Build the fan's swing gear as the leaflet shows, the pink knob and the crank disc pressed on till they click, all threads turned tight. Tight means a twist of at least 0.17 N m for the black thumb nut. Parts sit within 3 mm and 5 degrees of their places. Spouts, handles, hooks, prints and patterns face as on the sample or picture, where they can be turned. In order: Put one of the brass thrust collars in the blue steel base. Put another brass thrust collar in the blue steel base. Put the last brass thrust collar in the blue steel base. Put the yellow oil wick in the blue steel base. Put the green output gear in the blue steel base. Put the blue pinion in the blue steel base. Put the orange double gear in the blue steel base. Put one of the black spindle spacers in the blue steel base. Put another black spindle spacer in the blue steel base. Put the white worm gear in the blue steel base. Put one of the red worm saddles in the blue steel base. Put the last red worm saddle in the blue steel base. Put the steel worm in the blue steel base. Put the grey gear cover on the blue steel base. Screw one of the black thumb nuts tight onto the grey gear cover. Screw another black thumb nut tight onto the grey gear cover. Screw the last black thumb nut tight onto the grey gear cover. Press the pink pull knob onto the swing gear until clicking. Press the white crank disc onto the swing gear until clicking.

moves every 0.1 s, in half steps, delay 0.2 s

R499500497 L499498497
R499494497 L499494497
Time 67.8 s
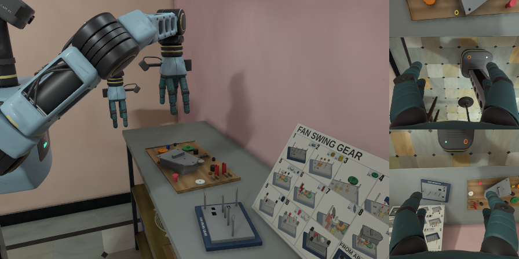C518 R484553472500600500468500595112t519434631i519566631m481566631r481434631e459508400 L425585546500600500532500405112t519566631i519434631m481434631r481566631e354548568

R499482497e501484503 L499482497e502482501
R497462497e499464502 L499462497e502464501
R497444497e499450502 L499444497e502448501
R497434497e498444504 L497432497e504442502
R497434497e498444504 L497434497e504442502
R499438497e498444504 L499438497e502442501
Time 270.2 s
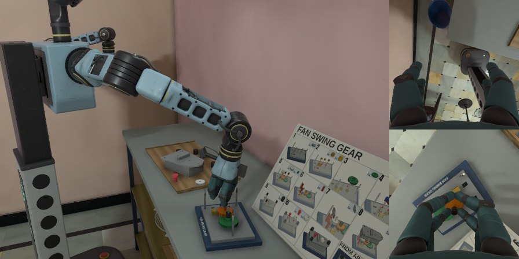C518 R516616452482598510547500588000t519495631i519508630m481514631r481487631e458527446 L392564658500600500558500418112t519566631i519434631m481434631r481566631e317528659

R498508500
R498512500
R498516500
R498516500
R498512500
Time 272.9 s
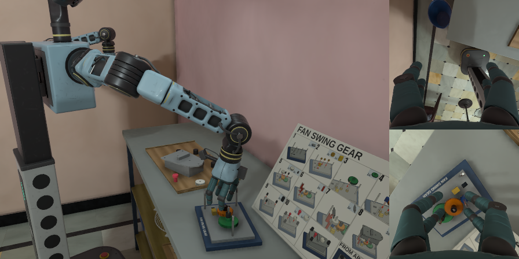C518 R516616453482598510549500587039t519472631i519527631m481528631r481472631e458528447 L392564658500600500558500418112t519566631i519434631m481434631r481566631e317528659

R517482643516546520500
R504498650520552521500
R485510649522554521500
R466518642523554518500
R446526633525554518500
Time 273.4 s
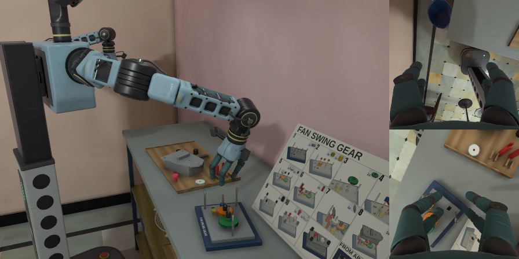C518 R520609476476594524569500572041t519471631i519528631m481529631r481471631e462532450 L392564658500600500558500418112t519566631i519434631m481434631r481566631e317528659

R430534624525552516500
R420544609524548512500
R417552592522542510500
R431554567517532507500
R450550541513522504500
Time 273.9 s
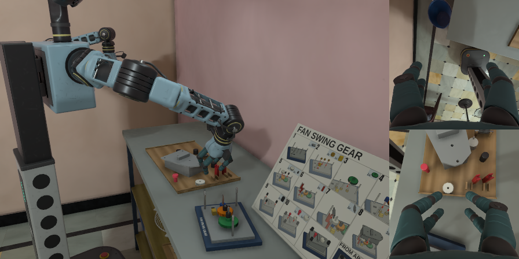C518 R512614501477587544589500546041t519471631i519528631m481529631r481471631e461532449 L391564658500600500558500418112t519566631i519434631m481434631r481566631e317528659

R471536519
hold
R494508501
hold
hold
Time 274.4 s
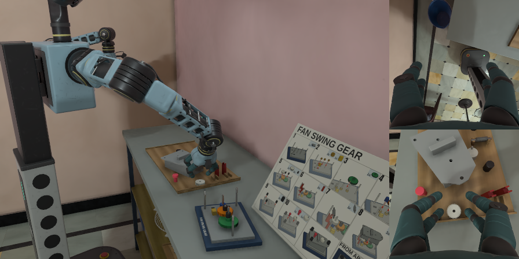C518 R502623512483581556596500529041t519471631i519528631m481529631r481471631e460532448 L392564658500600500558500418112t519566631i519434631m481434631r481566631e317528659

hold
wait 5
R500510498
R500520498
R498530498
R498530498
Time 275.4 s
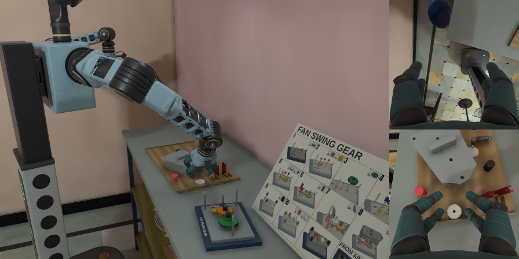C518 R502624512483581556596500529041t519471631i519528631m481529631r481471631e461532448 L391564658500600500558500418112t519566631i519434631m481434631r481566631e317528659

R498526500
R498518498
hold
hold
hold
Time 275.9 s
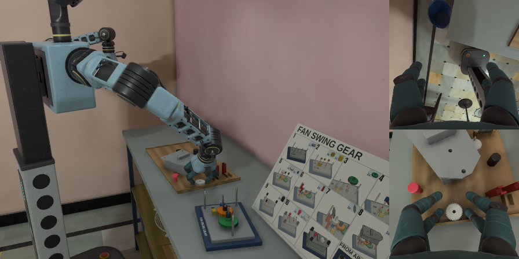C518 R502629512483581556596500529041t519471631i519528631m481529631r481471631e462535450 L392564658500600500558500418112t519566631i519434631m481434631r481566631e317528659

Rt500505500i500495500m500495500r500505500
hold
Rt500505500i500495500
Rt500505500i500495500m500495500r500505500
Rm500495500r500506500
Rt500502500
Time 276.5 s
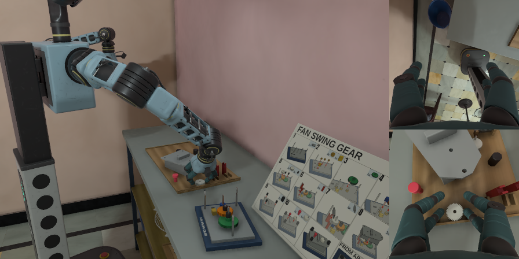C518 R501630512483581556596500529032t519476631i519524631m481526631r481473631e462535450 L391564658500600500558500418112t519566631i519434631m481434631r481566631e317528659

Rt500502499i500496499m500496499r500505499
Rt500504499i500494498m500495498r500508498
Rt500499500i500501500m500499500r500507499
Rr500508499
R500500502t500498501i500503501r500509499
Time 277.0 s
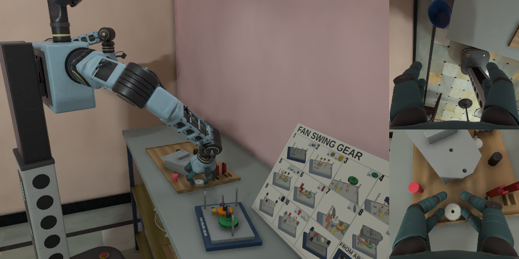C518 R501630512483581556596500529021t519481630i519518631m481521631r481474632e462535450 L391564658500600500558500418112t519566631i519434631m481434631r481566631e317528659

R500490502r500510499
R502476500r500510499
R504452487500502500500r500509499
R507434470m500496499
R515426436500504500500m500495499r500507498
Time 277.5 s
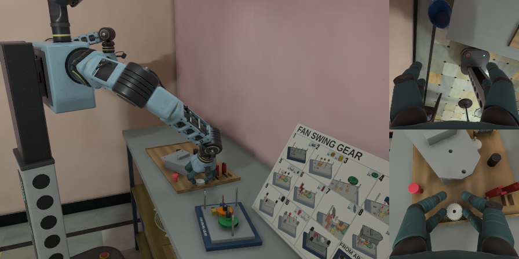C518 R502629512483581556596500529025t519479631i519520631m481524632r481478632e462535450 L392564658500600500558500418112t519566631i519434631m481434631r481566631e317528659

R526426406500506500500m500493499
R537436378500508500500
R541448365500508500500m500491498
R544460358502510500500
R544468356500510500500m500490498
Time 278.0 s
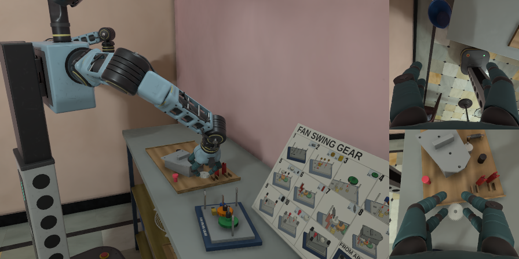C518 R506615499485581556597500526025t519480631i519521631m481525632r481480632e457525446 L391564658500600500558500418112t519566631i519434631m481434631r481566631e317528659

R542476357500510500500m500489497r500506498
R539482365500508500500
R531492389500506500500m500489497r500506497
R522500417m500489497
R514504451498504500500m500489497
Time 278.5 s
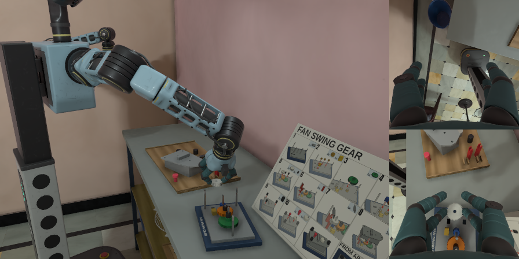C518 R515609471488581558598500520025t519480631i519521631m481523632r481479632e456525445 L391564658500600500558500418112t519566631i519434631m481434631r481566631e317528659

Rr500508498
Rm500489497r500509498
Rm500489496
Rm500489496
Rm500489496r500510497
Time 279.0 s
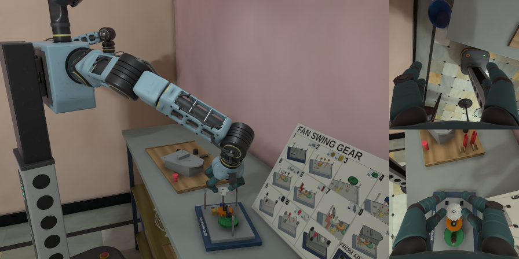C518 R518609460490581558598500517025t519480631i519521631m481522632r481477631e459529447 L392564658500600500558500418112t519566631i519434631m481434631r481566631e317528659

Rr500511497
Rr500512497
hold
Rm500489497r500513497
hold
Rr500513497
hold
R498502500r500514496
R498506500m500488496
R498508500
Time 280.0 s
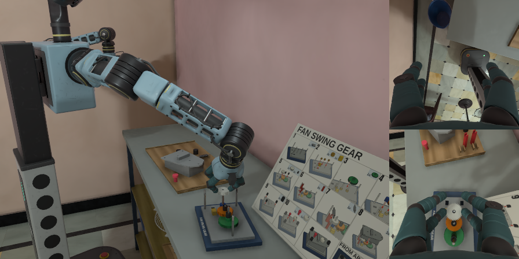C518 R518609460490581558598500517025t519480631i519521631m481522631r481478632e459529447 L392564658500600500558500418112t519566631i519434631m481434631r481566631e317528659

R498508500m500487496r500514496
R498506498
R498506498r500515495
R496506501
R496512501m500486496
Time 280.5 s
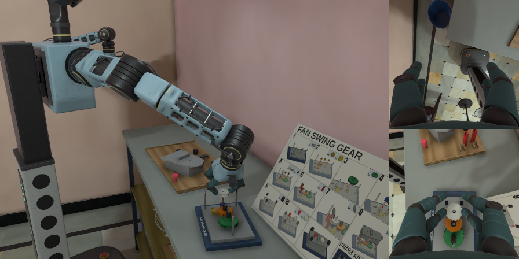C518 R518611460490581558598500517025t519480631i519521631m481522631r481478632e459530447 L392564658500600500558500418112t519566631i519434631m481434631r481566631e317528659

R496518501r500515495
R498526500
R498530500r500515495
R498528500m500485495
R498522500r500516495
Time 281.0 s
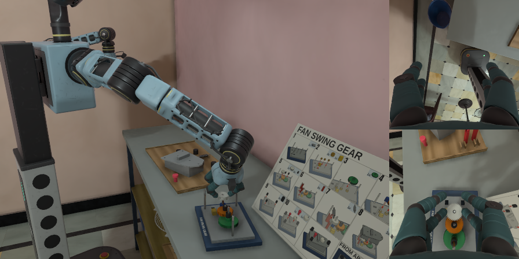C518 R518614460489581558598500517025t519480631i519521631m481522631r481478631e460532448 L392564658500600500558500418112t519566631i519434631m481434631r481566631e317528659

R498514500m500484495
hold
hold
hold
Rm500483495
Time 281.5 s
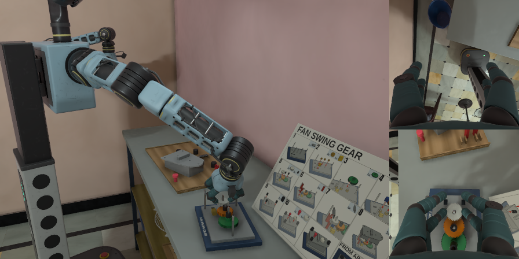C518 R518618460490581558598500517025t519480631i519521631m481522631r481479631e461535449 L392564658500600500558500418112t519566631i519434631m481434631r481566631e317528659

Rm500483494r500517494
Rt500494500i500506500m500488495r500511495
Rt500491500i500509500m500493496r500506496
Rm500495497r500505497
Rm500496497r500504498
Rm500497498r500503498
Rm500498499r500502499
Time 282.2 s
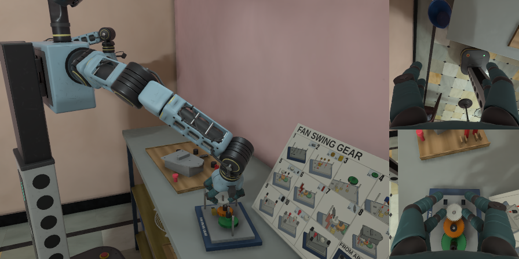C518 R518618460490581558598500517039t519472631i519527631m481522630r481478630e461535449 L392564658500600500558500418112t519566631i519434631m481434631r481566631e317528659

Rm500499499r500500499
Rm500501500r500499500
Rm500501500r500498500
Rm500502501r500498501
Rm500504501r500496501
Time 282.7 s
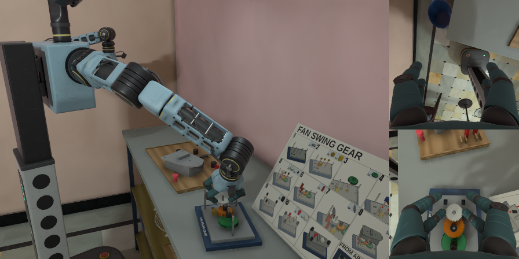C518 R518618460490581558598500517043t519471631i519529631m481523629r481476629e461535449 L392564658500600500558500418112t519566631i519434631m481434631r481566631e317528659

Rm500505502r500496502
Rr500496501
R498494498
R498486498
R498474500m500501500
